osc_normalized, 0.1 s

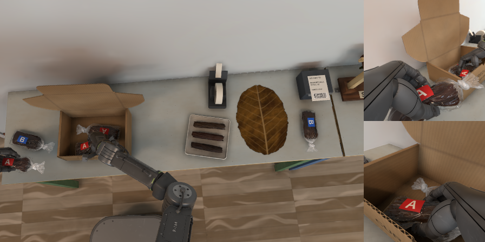R 500 83 33, -19 48 -85, 97 21 -10, 27, tips 12 19 105, 17 60 106, 3 56 106, -11 52 102, -23 53 92. L 430 311 155, 1 -55 -83, -95 26 -19, 30, tips 14 -12 105, 18 -57 106, 3 -53 106, -11 -49 103, -24 -49 92. Base. Camera 267 -281 1231, 26 1 -96, -2 -100 -1

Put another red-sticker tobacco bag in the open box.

[0.007, 0.002, 0.001, 0.000, 0.000, 0.000, -0.54, 0.001, -0.085, -0.004, 0.001, 0.074, -0.005, 0.000, 0.070, -0.002, 0.000, 0.069, -0.004, -0.001, 0.065, -0.011, 0.000, 0.000, 0.000, 0.000, 0.000, 0.000, 0.63, 0.000, 0.000, 0.000, 0.000, 0.000, 0.000, 0.000, 0.000, 0.000, 0.000, 0.000, 0.000, 0.000, 0.000, 0.000, 0.000, 0.000, 0.000]
